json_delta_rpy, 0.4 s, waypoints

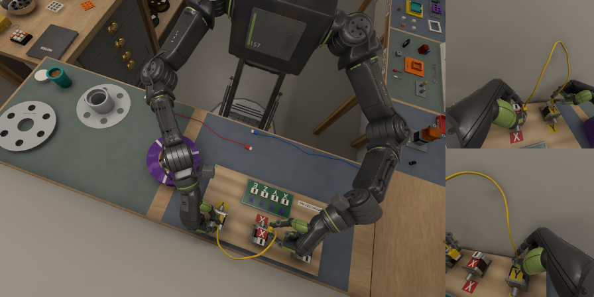R 685 25 98, 7 72 -69, 100 -5 6, 0, tips 17 38 124, 17 56 126, 7 44 68, -10 41 60, -22 40 54. L 649 178 132, 4 -76 -65, -100 -8 2, 3, tips 13 -33 124, 16 -58 126, 6 -45 63, -10 -43 56, -22 -42 51. Base. Camera 688 5 717, -35 -5 -94, -33 94 7

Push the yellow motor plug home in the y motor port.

{"right": {"position": {"x": -0.8, "y": -0.3, "z": -10.9}, "rotation": {"roll": -0.3, "pitch": 0.5, "yaw": 0.0}, "thumb": {"thumb_x": -1.2, "thumb_y": 5.7, "thumb_z": -2.0}, "index": {"index_x": 0.6, "index_y": -7.1, "index_z": -3.3}, "middle": {"middle_x": 0.0, "middle_y": 0.0, "middle_z": 0.1}, "ring": {"ring_x": -0.1, "ring_y": 0.0, "ring_z": 0.0}, "little": {"little_x": 0.3, "little_y": 0.0, "little_z": 0.1}}, "left": {"position": {"x": 0.4, "y": -0.3, "z": -0.3}, "grip": 0.00, "thumb": {"thumb_x": 1.9, "thumb_y": -12.9, "thumb_z": -3.9}, "index": {"index_x": 2.1, "index_y": 13.2, "index_z": -5.0}, "middle": {"middle_x": 0.0, "middle_y": -0.1, "middle_z": 0.0}, "ring": {"ring_x": -0.2, "ring_y": -0.3, "ring_z": -0.4}, "little": {"little_x": 0.7, "little_y": 0.9, "little_z": 0.7}}, "base": {"forward": 0.0, "left": -0.1, "turn_left": 0.0}}
